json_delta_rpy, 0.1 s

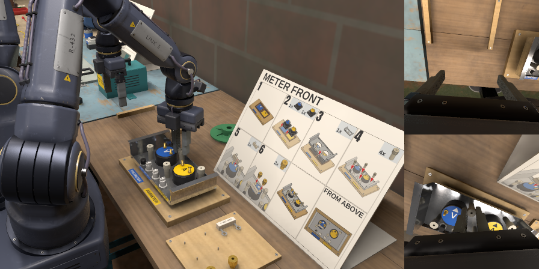R 411 -24 79, 0 0 -100, 48 -88 0, 17. L 335 238 151, 1 0 -100, 1 -100 0, 110. Base. Camera 15 -777 595, 45 74 -49, 85 -52 0

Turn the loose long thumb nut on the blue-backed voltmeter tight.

{"right": {"rotation": {"roll": -0.1, "pitch": -0.1, "yaw": -11.8}, "grip": 0.00}}
